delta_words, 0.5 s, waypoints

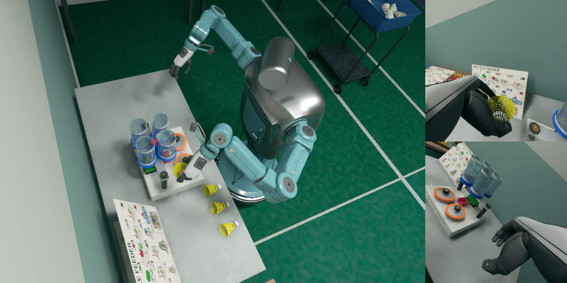R -13 1029 993, 0 100 1, -77 1 -64, 42, tips 15 18 125, 21 76 125, 4 75 125. L 18 961 447, -37 90 22, 29 -11 95, 34, tips 15 -12 124, 15 -78 125, 6 -45 63. Base. Camera 1330, 11 85 52, 99 -13 0

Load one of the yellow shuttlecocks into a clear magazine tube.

R right 1 up 1 tipaway 0 open 1t500500500i500500500m500500500 L left 132 up 83 away 107 tipaway 3 cw 9 tipleft 22 close 15t500492499i500507499m500500500
